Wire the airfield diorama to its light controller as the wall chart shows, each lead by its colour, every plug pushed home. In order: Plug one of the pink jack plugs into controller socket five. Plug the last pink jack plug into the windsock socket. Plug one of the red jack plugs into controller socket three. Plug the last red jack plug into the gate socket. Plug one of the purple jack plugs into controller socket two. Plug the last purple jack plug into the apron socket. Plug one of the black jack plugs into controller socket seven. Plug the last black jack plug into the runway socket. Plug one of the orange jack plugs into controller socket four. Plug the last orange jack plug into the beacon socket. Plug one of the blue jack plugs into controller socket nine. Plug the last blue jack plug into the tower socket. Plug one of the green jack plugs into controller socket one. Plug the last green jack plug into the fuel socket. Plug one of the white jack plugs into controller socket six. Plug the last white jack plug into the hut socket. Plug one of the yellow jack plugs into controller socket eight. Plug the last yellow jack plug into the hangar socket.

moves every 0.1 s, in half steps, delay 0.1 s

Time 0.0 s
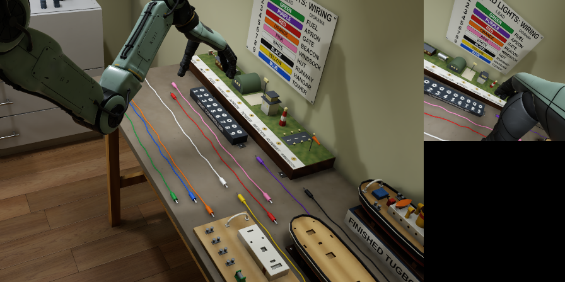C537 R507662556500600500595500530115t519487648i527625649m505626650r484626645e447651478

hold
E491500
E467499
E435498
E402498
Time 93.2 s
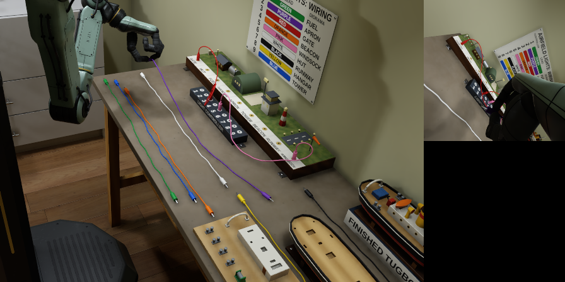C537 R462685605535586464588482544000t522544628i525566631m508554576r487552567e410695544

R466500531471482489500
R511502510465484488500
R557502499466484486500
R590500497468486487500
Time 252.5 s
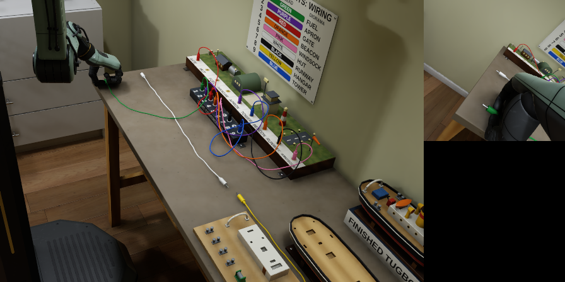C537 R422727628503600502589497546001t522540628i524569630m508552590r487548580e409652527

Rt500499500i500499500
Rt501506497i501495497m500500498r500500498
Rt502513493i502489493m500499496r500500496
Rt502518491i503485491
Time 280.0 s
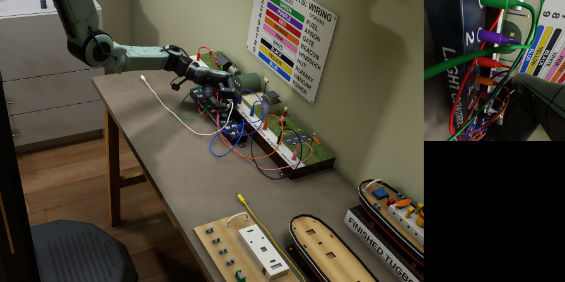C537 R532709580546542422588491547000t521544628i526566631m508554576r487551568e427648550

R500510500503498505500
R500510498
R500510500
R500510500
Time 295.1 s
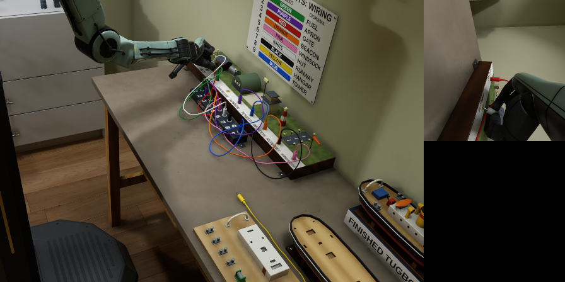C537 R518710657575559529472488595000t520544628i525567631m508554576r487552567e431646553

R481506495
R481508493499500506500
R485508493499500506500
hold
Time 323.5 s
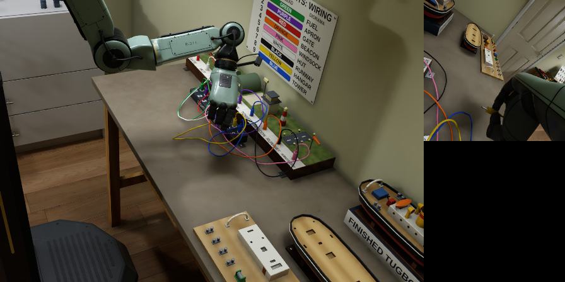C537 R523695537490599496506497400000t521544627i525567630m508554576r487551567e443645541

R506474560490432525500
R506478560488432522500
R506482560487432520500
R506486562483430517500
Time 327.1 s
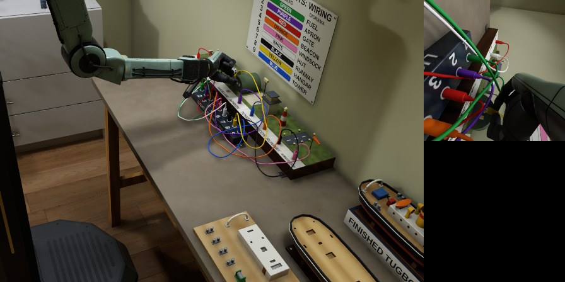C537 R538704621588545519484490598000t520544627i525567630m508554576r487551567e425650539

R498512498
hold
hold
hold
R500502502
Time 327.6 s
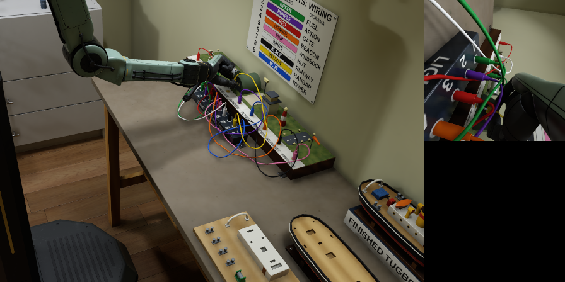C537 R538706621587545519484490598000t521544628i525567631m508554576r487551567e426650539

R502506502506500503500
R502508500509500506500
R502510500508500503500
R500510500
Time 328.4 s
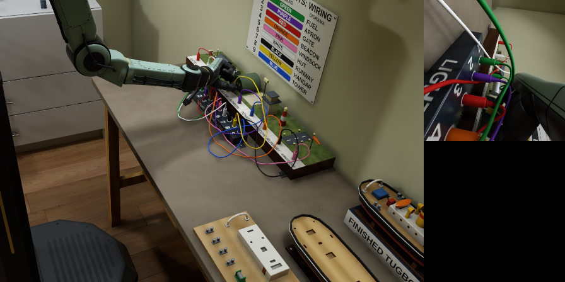C537 R538709621586546521484485598000t520544628i525567631m508554576r487551567e428650540

R496506497
R495504495
R493506495500500502500
R490506496499500504500
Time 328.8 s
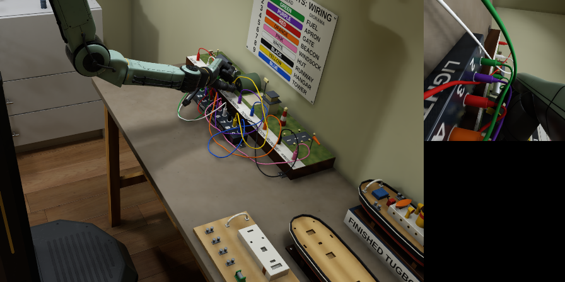C537 R538710621586546521484485598000t520544628i525567631m508554576r487551567e427650540

R488506498497498504500
R486508500497498504500
R484508499499500506500t505518491i504482489
R484508497499500508500
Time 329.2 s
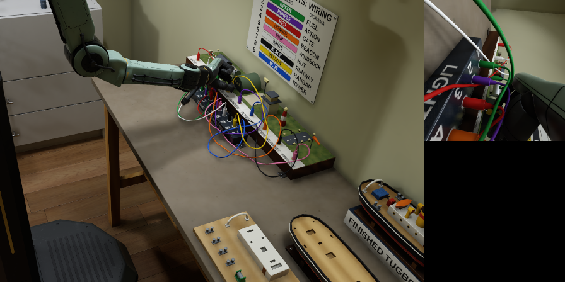C537 R537709621585549521484485598000t519544628i525567631m508554576r487551567e426650539

R483508495499498508500
hold
hold
hold
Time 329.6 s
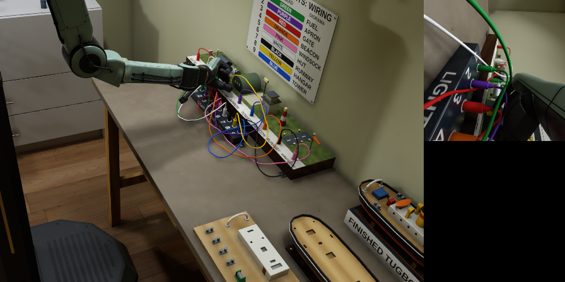C537 R535710620583552522484485598000t518544629i524567631m508554576r487551567e425650538

hold
hold
hold
hold
hold
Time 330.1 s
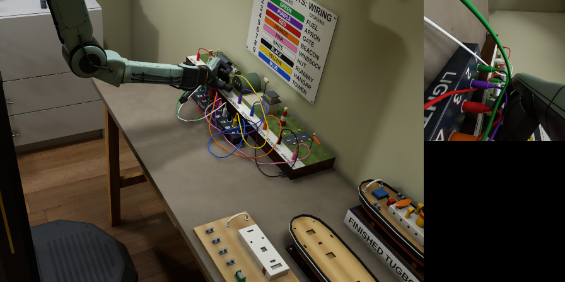C537 R535710620583552522484485598000t518544629i524567631m508554576r487551567e425650538

R492510499499498506500
R492514501498498512500
R492516499496498513500
R494516499496498512500
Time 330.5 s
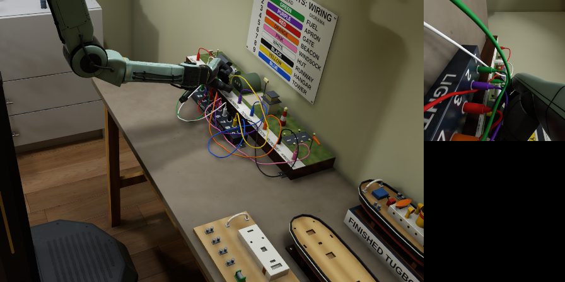C537 R534711620580557522484485598000t518544629i524567631m508554576r487551567e426650539

R496518497499500508500
R496518497
R498518500
R500520500
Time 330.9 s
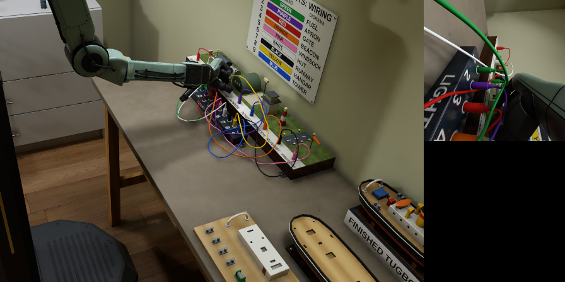C537 R534711620578559522484485598000t517544629i524567631m508554576r487551567e427650539

R500520502
R495522503
R494524501
R492524501
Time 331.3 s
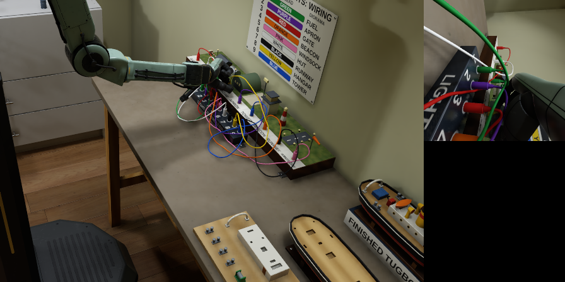C537 R535712620578559522484485598000t516544628i524567631m508554576r487551567e427650539

hold
hold
hold
R494518499
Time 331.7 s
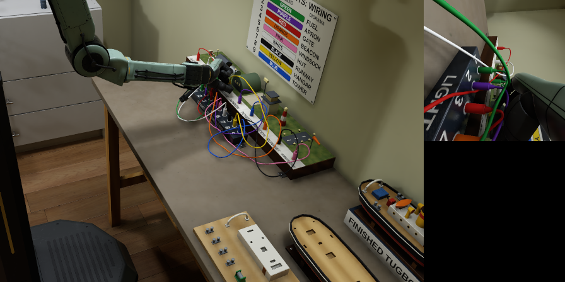C537 R534712620578559522484485598000t516545628i524567631m508554576r487551567e427650539

R494514499
R496508499
R496504499
hold
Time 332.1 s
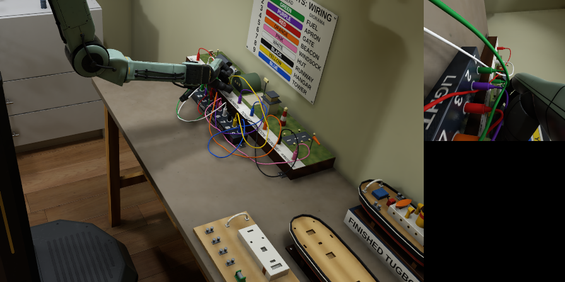C537 R534712620578559522484485598000t516544628i524567631m508554576r487551567e427650539

R494510499
R492514499
R494516497
R498520498
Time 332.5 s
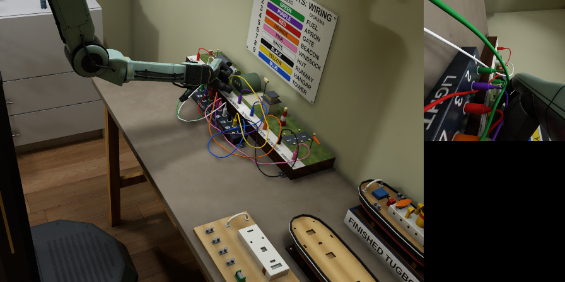C537 R534712620578559522484485598000t516545628i524567631m508554576r487551567e427650539

R500520500
R498522502
R496524501
R494524501
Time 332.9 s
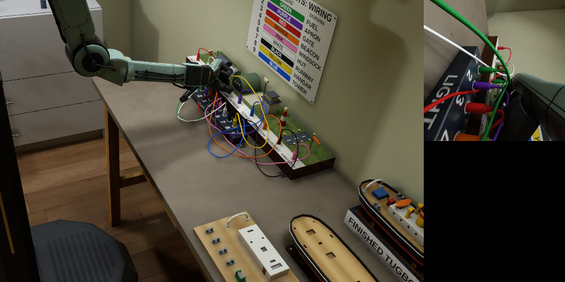C537 R534712620578559522484485598000t516545628i524567631m508554576r487551567e428650539

R494526501
R494524499
R494524499
hold
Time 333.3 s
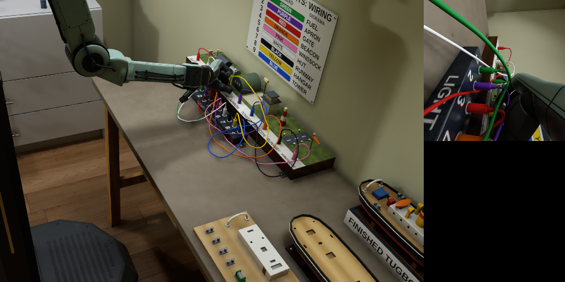C537 R534713620578559522484485598000t515545628i524567631m508554576r487551567e428650539

hold
R494510499i504481489
R494498499t509513493i503486491m500499502r500499503
R496496499t506502497i501498496m500499507r500497507
R496496501498500500500t504494500i499507499m500497510r500499509
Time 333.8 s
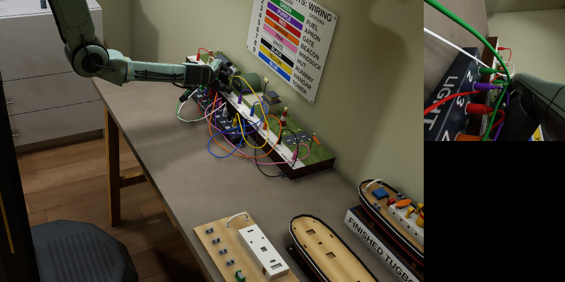C537 R534712620577559522484485598000t516544629i525567632m508554576r487551568e427650539

R498490502492498499500t504493501i498509499m500499510r500500508
R504484503486500498500t504493501i498510500m499500507r500499506
R509484506484500497500i499507500m500500503r500499504
R509486506486500498500t501499500m500500502
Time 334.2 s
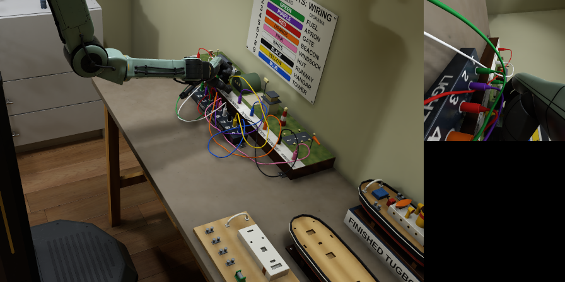C537 R534710620578560518484493598008t522537629i524576630m508552588r487549578e426650539

R506490501490502498500m500500501
R502496498
R500498500500500500500i500499501
hold
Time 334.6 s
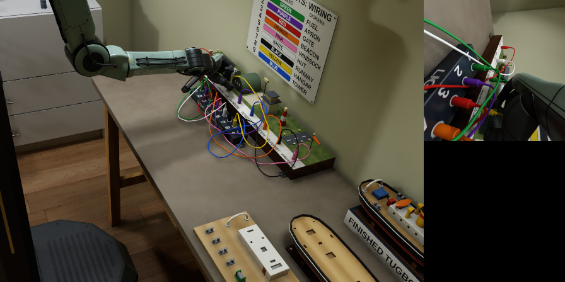C537 R535708621579560514484498599010t522536629i523579630m508552589r487549580e427650540

Ri500498501
Ri500498500
hold
hold
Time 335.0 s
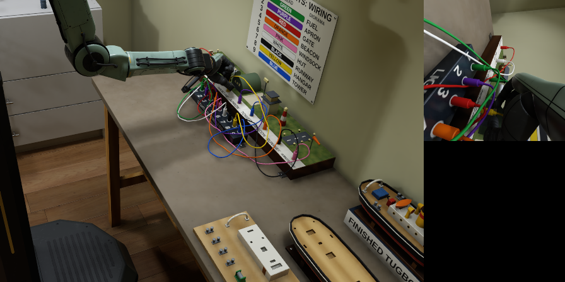C537 R535708621579560514484498599009t522537629i523576631m508552590r487549580e427650540

Rt500502500i501496500
Rt500504500i501494500
hold
Ri501494500
Ri501494500
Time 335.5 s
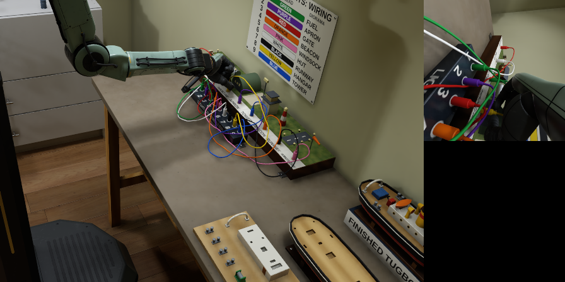C537 R535708621579560514484498599002t523540629i524571631m508552590r487549580e427650540

Rt500502500i501494500
Rt499503500i500494499
Rt500500499i500499499
R500504498t501505497i501494496m500500498r500500498
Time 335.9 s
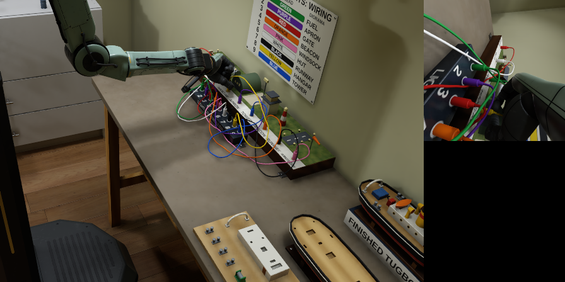C537 R535708621579560514484498599000t522541629i525565632m508552590r487549580e427650540

R498506498t502513494i503488493m500500496r500500496
R498510498t502517492i503483490
R496514497t502518491i501482489m500500496r500500496
R495520493m500500496r500500497
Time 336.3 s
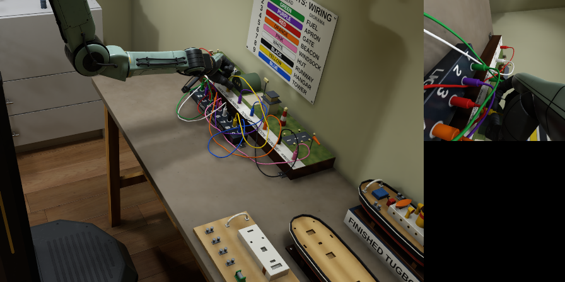C537 R535708621579560514484498599000t521543628i529565631m508552586r487549576e427650540

R497518493m500500496r500500497
R501520494m500500496r500500497
R503520496i503482489m500500496r500501497
R500520498
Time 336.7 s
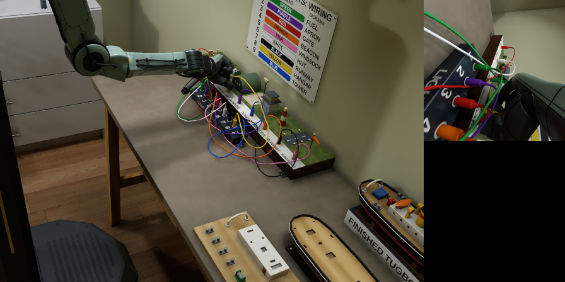C537 R536709620579560514484497599000t519544627i526565631m508552581r487549572e428650540

R498520500m500500497r500501497
R498514500
R494516499m500501498r500501498
R492516497
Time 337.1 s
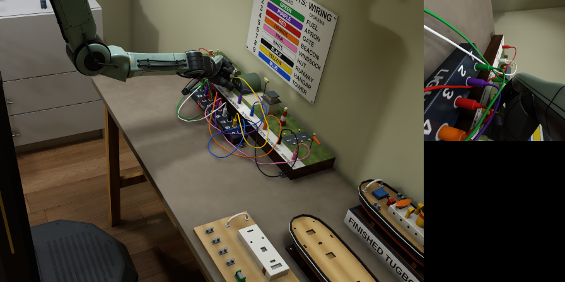C537 R536710621579560514484498599000t519544627i525564630m508552578r487550569e428650540

R495516495m500502499r500502499
hold
hold
R497510493t505514494i503485491m500500501r500499500
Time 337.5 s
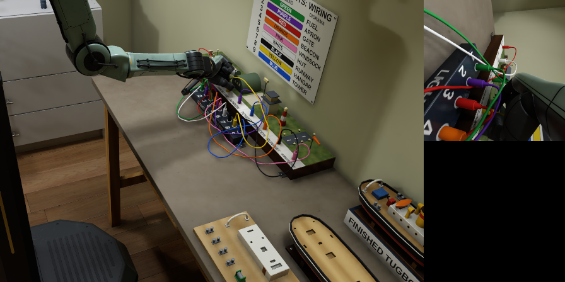C537 R535710621579560514484498599000t519544627i525565631m508554576r487552568e428650540

R495506493t504503498i501498496m500501504r500498505
R493500495t503492502i498513499m500496508r500499508
R489494494t503487502i498516500m500500509r500498510
R481482495500500502500t502485503i497519501m500500506r500498508
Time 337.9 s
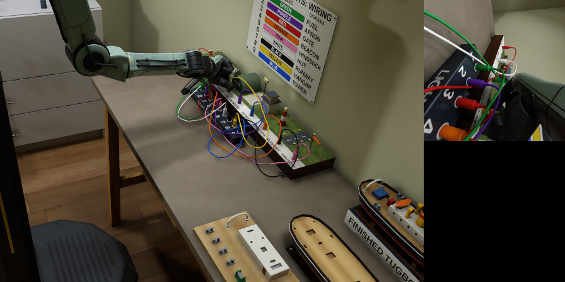C537 R535710620578561514484498599002t522541628i524571629m508552582r487550574e426650539

R474466498499500504500i499510501m500501506
R464448498498500512500t500496499m500499504
R458432499497502520500t500500499
R446440505497510520500i500499500
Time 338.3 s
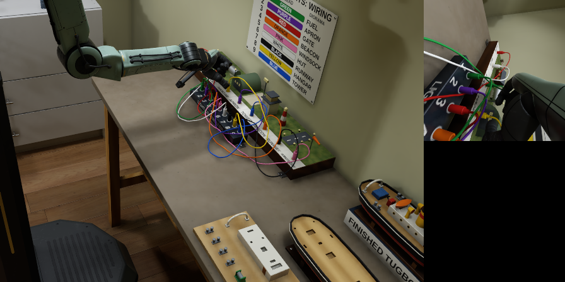C537 R529703619575564514484498599021t523528630i523585631m508553589r487548580e422651537

R435454513497516518500
R424466520497520516500
R417478525498522512500
R411490526498522510500
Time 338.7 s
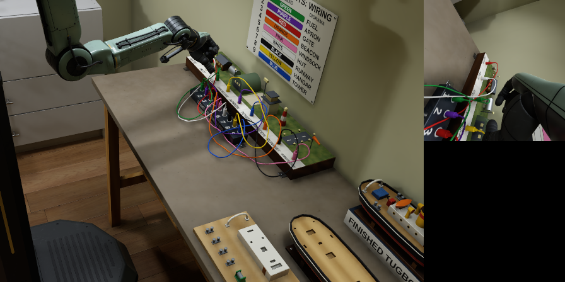C537 R512692622566575503497499600020t522529629i523584631m508552589r487548580e413652533

R406490527499522508500
R404484529501522508500
R407476525501520508500
R417468523501518508500
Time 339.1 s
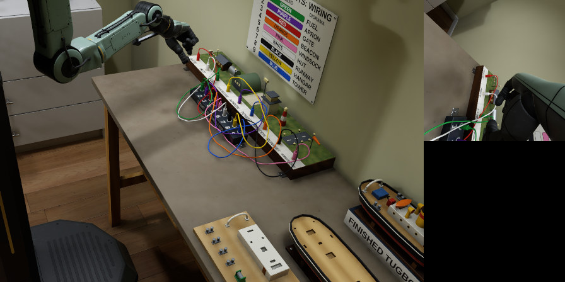C537 R490689628561579492514500599020t522529629i523584631m508552589r487548580e409652530

R434464519501516508500
R451464516501512506500
R468470511499508504500
R481478507499504504500
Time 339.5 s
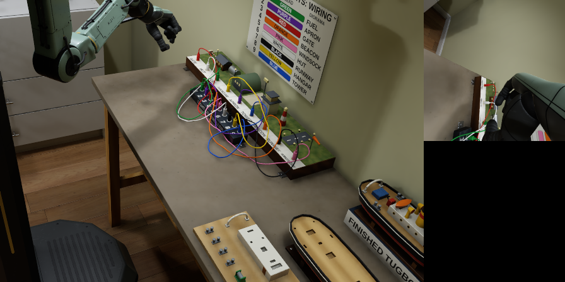C537 R477681631556581486525499597020t522529629i523584631m508552589r487548580e410652532

R489488502
hold
R500500500
hold
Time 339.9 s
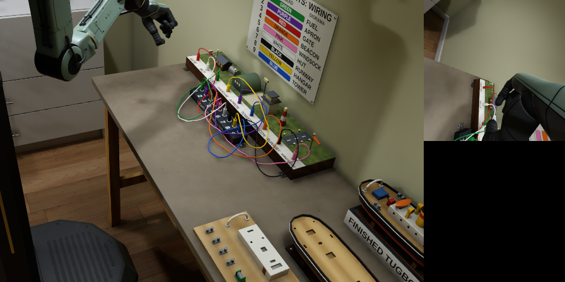C537 R474678632555582485526500597020t522529629i523584631m508552589r487548580e410652532

hold
hold
hold
hold
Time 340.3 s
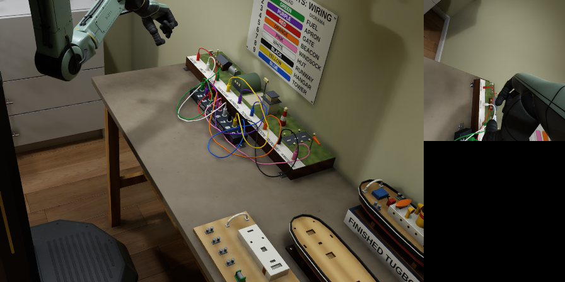C537 R475679632555582485526500597020t522529629i523584631m508552589r487548580e410652532

hold
hold
